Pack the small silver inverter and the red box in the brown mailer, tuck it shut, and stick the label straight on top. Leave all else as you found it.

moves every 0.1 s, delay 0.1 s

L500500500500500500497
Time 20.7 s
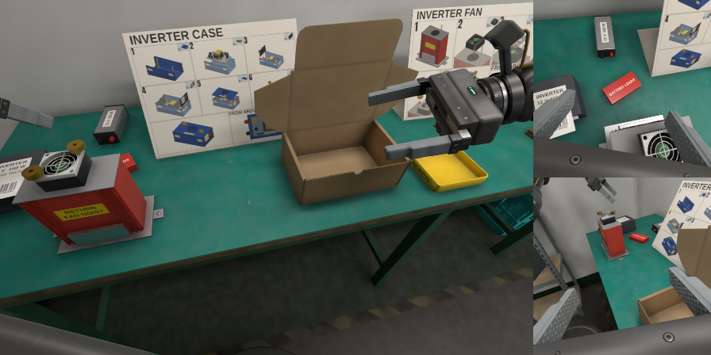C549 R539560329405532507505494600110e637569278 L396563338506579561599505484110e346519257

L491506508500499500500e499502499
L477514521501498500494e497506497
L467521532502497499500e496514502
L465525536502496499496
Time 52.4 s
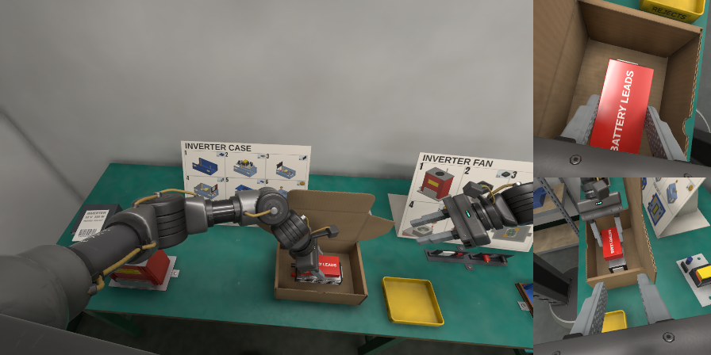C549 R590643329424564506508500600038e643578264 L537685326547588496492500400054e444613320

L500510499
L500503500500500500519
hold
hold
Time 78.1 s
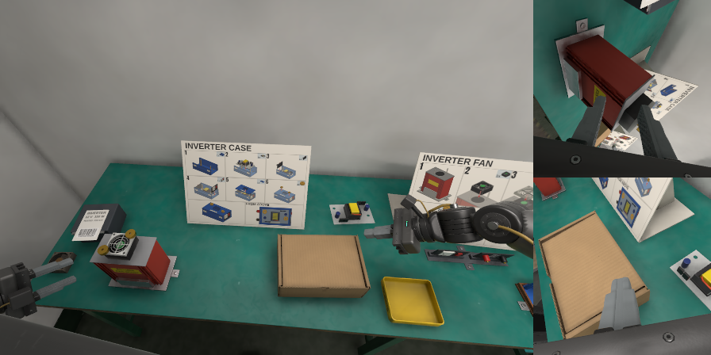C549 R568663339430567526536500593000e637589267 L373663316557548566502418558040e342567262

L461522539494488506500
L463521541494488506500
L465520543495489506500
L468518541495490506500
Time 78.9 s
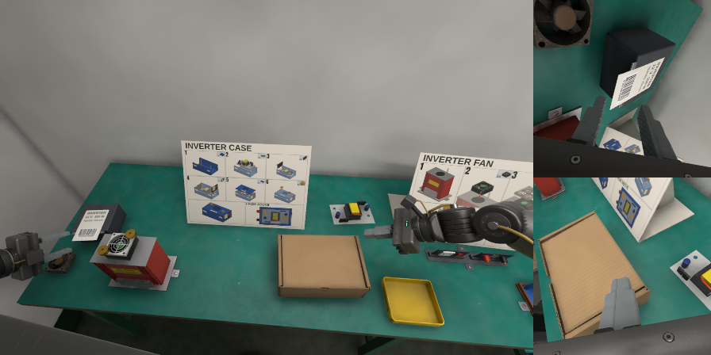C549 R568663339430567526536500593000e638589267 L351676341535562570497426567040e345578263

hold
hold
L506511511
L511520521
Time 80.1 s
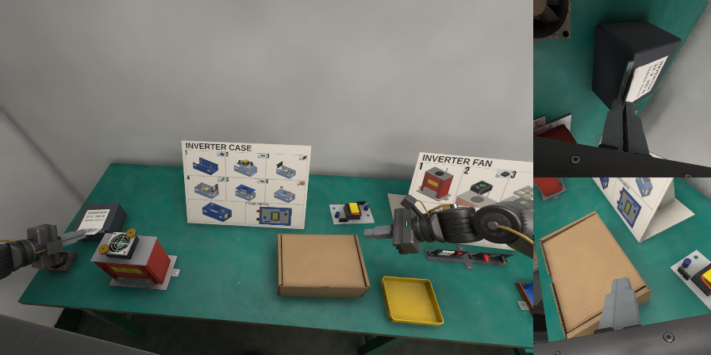C549 R568662339430567527536500593000e637589268 L355679352535561571497425566000e348586267

hold
hold
L500503503
hold
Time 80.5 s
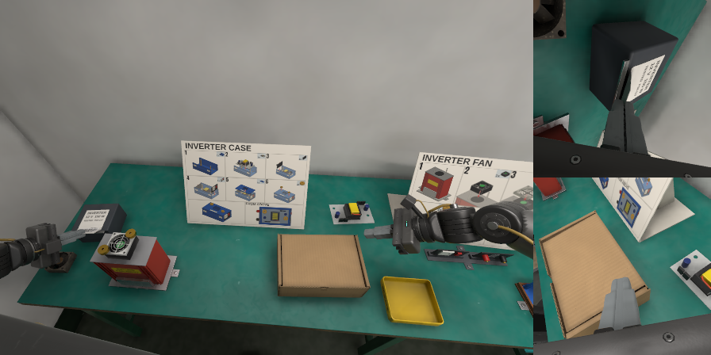C549 R567663339430567527536500593000e637589268 L355679351535562571497425566000e347585267

hold
L500491501499499500500
L500477498
L500463490
L501456480
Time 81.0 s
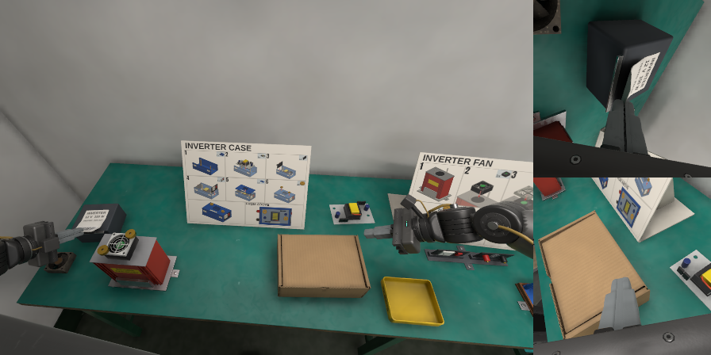C549 R568663339430567526536500593000e638589267 L355675350534562570497426567000e346579266

L504451478
R500500499 L510453484500501500500
L524464503500502500500
L537475520500504499500
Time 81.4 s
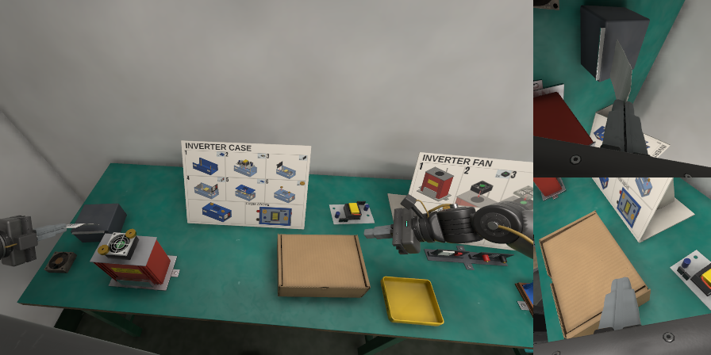C549 R568662339430567527536500593000e637589268 L356657344534563570497426567000e343555272

L545482527500505499500
L548484526500504500500
L550485522500504500500
L552486520500504500500
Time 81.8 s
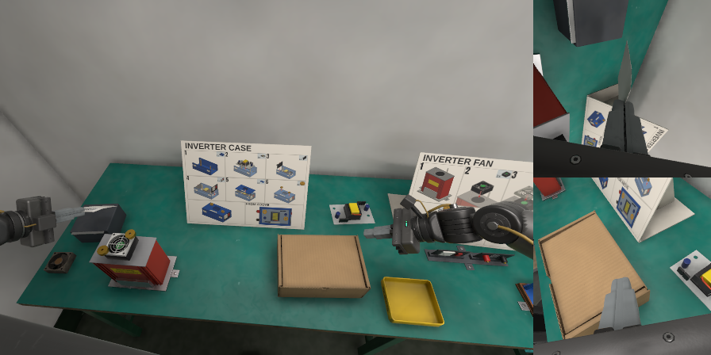C549 R567663339430567526536500593000e637589267 L373649352538563568501426567000e344549275

L553487518500503500500
R501500500 L554488515500503500500
L554489512500503500500
L555490509500503500500
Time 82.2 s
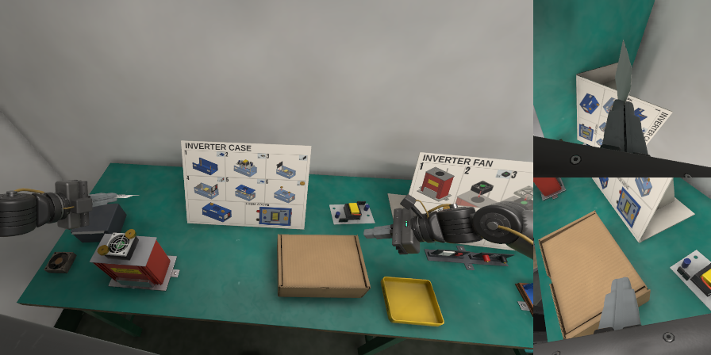C549 R567663339430567526536500593000e637589267 L395643359540562567504426567000e343557273

R500500500 L555491506e509549502
L556492504499502500500
L556493503499502500500
L556494501500502499500
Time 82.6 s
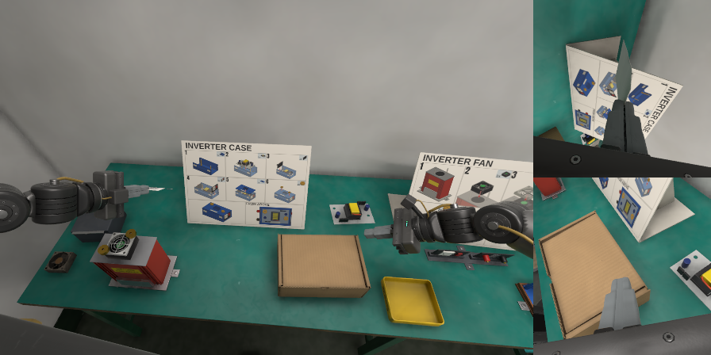C549 R568662339430567526536500593000e638589267 L418640363542563565506426567000e347577273

L557495498
L556496495500501500500
L556497494
L557499493
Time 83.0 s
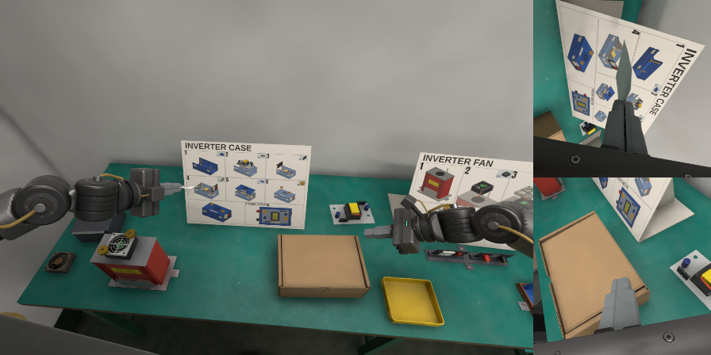C549 R568662339430567526536500593000e637589267 L440637362544562565507426567000e357595281

L556500491
L556501489
L555502488
L555503486
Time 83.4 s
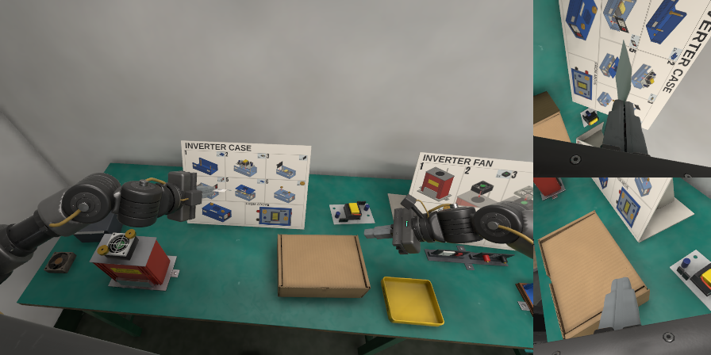C549 R568663339430567526536500593000e637589267 L463637358544562565507426567000e372609292

L553504484
L553506484
L548507484500499500500
L543507485
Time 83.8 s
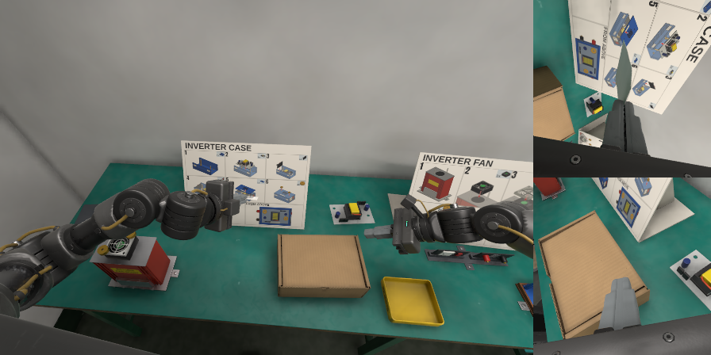C549 R568663339430567526536500593000e637589267 L486639352544562565507426567000e392620299

L538507485500499500500e526513498
L533505487e512494515
L528505488500499499500e507475536
L526506489500499499500e513461552
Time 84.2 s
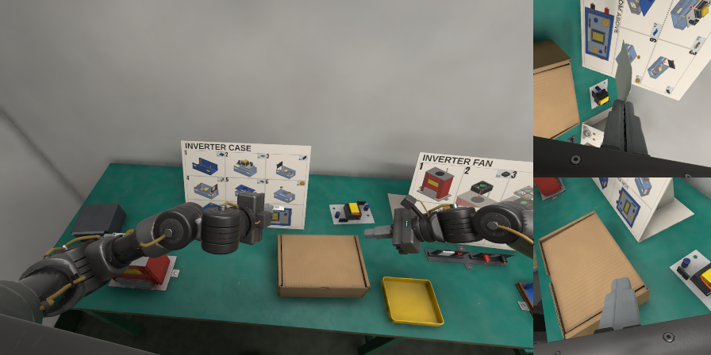C549 R568663339430567526536500593000e637589267 L502642346543563565506426567000e404626300

L528509488500498500500e528455558
L532512485e543459551
R500500500 L536514481500498500500
L540516477500498501500
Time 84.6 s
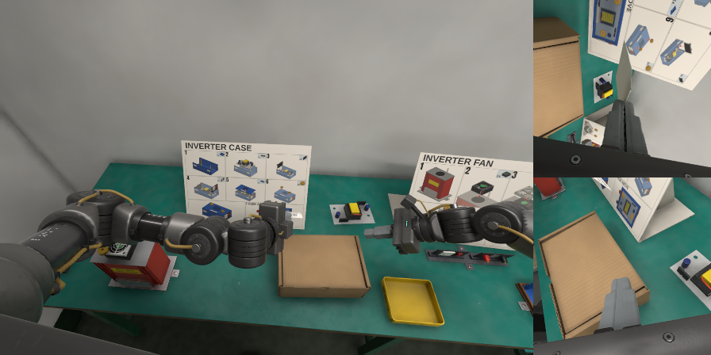C549 R568663339430567526536500593000e638589267 L514645341542562566504426567000e416608322

R500499499 L544518474500498501500
L544521472499498500500
L540520474499497500500
L524513483
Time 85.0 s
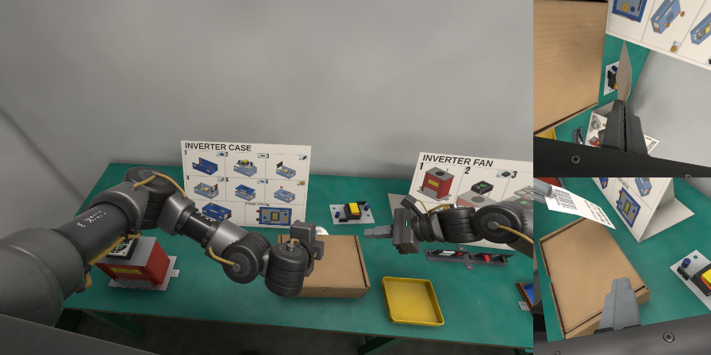C549 R568662339430567526536500593000e637589267 L531652332540562568502426567000e441604327

hold
R499500500
hold
hold
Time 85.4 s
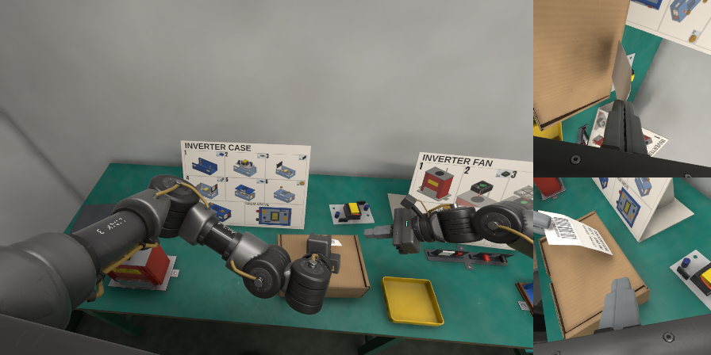C549 R567662339430567526536500593000e637589267 L537655328538563568501426567000e448607325

hold
hold
L501500500
hold
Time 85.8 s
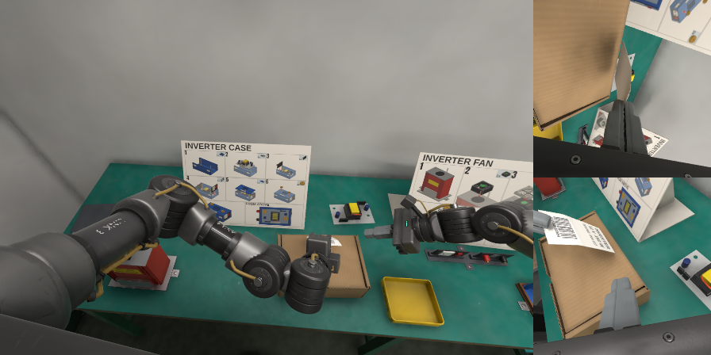C549 R567663339430567526536500593000e637589267 L537655328538563568501426567000e448607325

L500500500
hold
hold
R488506500500503500500 L501509496501500500500
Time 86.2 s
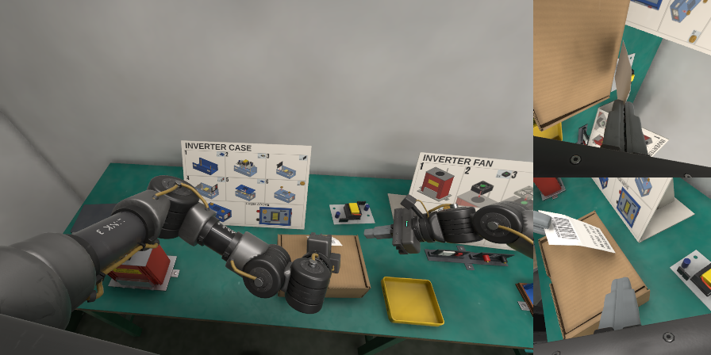C549 R568662339430567526536500593000e637589267 L538655328538563568501426568000e449607324

R476511499500506500500 L501518493
R468513498500507500500 L500520489
R469512500500507500500 L499518486
R470513499500506500500 L499518484
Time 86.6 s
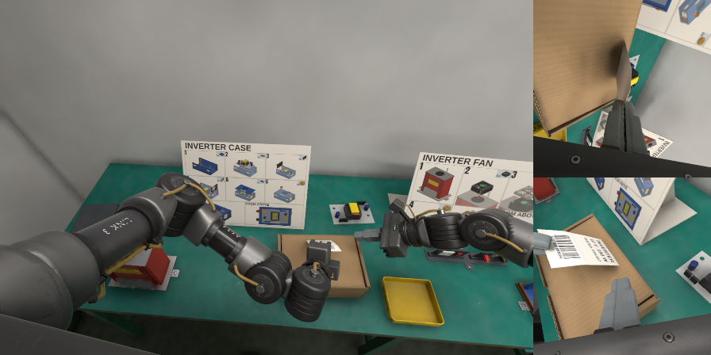C549 R560666339432567531542500591000e635593267 L538661325538562569501426567000e453605325

R471514499500506500500 L500520486
R472514499500506500500 L500521489
R473514499500505500500 L500522492
R475514498e486513505 L499520495
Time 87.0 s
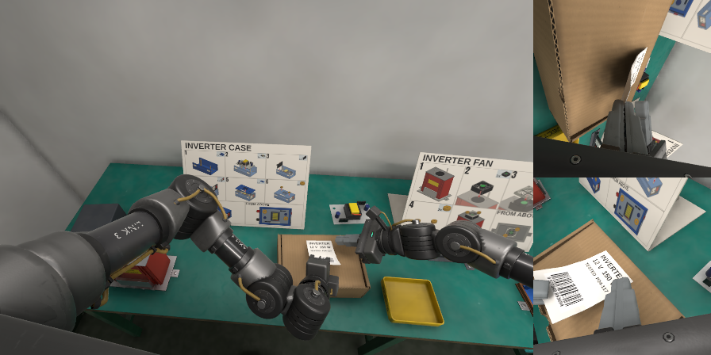C549 R548672339435567536549501587000e629600269 L538669320538562569501425567000e458606323

R479514498e487511506 L499517497
R487515498e490509503 L499510499
R495515499
R500509500
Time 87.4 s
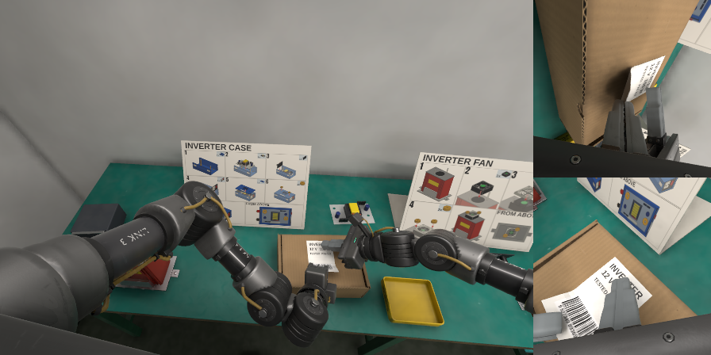C549 R540678338436567537551501586000e624606270 L538676319538562569501426567000e461608321

R500506499500501499500 L499499499500500500513
hold
R501506499
hold
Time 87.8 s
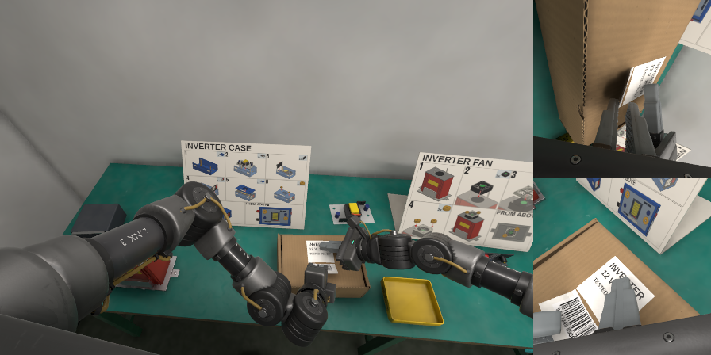C549 R539679338436566539551500586000e623607270 L538676319538562569501426567011e460608321

hold
hold
hold
hold
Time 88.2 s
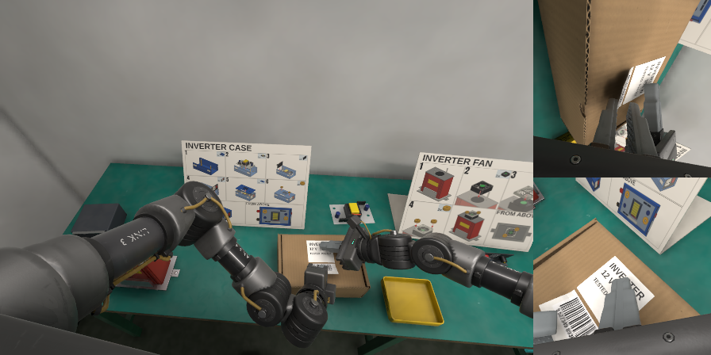C549 R539679339436566539552500586000e624607271 L538676319538562569501426567013e461608321

hold
L500501502
hold
hold
